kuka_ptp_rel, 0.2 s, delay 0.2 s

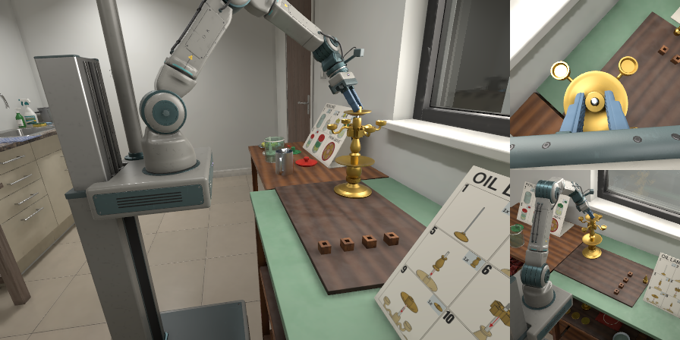R joints -19 32 -2 90 -37 49 -95, 671 75 316, 37 -38 -85, -71 -70 0, 25. Torso joints 604. Base. Camera 224 -772 422, 10 94 -32, 99 -13 -6

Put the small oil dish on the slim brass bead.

PTP_REL {A1 0.03, A2 0.01, A3 0.00, A4 0.05, A5 -0.03, A6 -0.07, A7 0.02}
GRIP(39.4)
